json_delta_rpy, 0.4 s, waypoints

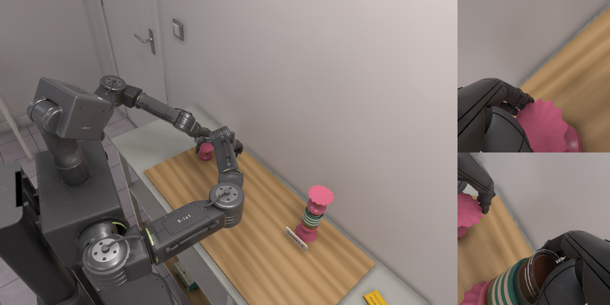R 566 167 144, 0 0 -100, 80 60 0, 55, tips 13 5 105, 17 72 106, 3 73 105, -11 68 102, -24 69 92. L 536 320 76, 0 0 -100, -97 -23 0, 81, tips 12 10 103, 18 -88 105, 3 -89 106, -11 -90 102, -23 -87 86. Base. Camera 134 -605 1016, 35 63 -69, 89 -45 4

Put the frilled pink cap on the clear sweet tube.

{"right": {"position": {"x": -0.1, "y": -0.3, "z": -2.4}, "grip": 0.50, "thumb": {"thumb_x": -0.5, "thumb_y": 12.2, "thumb_z": -0.2}, "index": {"index_x": -0.3, "index_y": -6.0, "index_z": 0.0}, "middle": {"middle_x": 0.2, "middle_y": -4.6, "middle_z": -0.4}, "ring": {"ring_x": 0.2, "ring_y": -1.8, "ring_z": -0.1}, "little": {"little_x": 0.0, "little_y": -0.1, "little_z": 0.0}}, "left": {"position": {"x": 0.0, "y": 0.0, "z": 0.2}, "thumb": {"thumb_x": 0.1, "thumb_y": -0.1, "thumb_z": 0.4}, "index": {"index_x": 0.0, "index_y": -1.2, "index_z": -0.9}, "middle": {"middle_x": 0.0, "middle_y": -0.2, "middle_z": 0.0}, "ring": {"ring_x": 0.1, "ring_y": 0.7, "ring_z": -0.4}, "little": {"little_x": 0.1, "little_y": -0.2, "little_z": 0.0}}, "base": {"forward": 0.0, "left": -0.1, "turn_left": 0.0}}
